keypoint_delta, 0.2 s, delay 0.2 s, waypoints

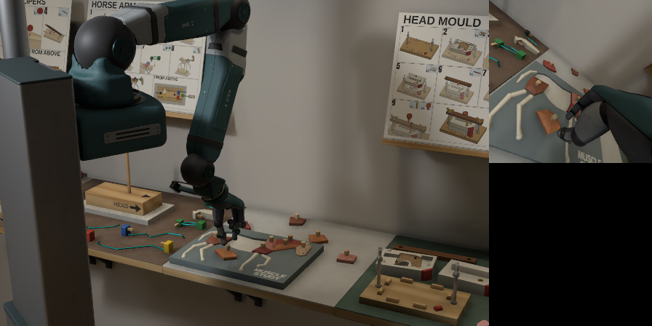R -50 742 1679, 0 100 0, 67 0 74, 10, tips 15 29 124, 15 65 126, 7 43 74. Camera 820, -1 31 95, 100 2 0

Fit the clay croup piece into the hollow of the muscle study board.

R500503500497500497503500503t500499500i500500500m500500500
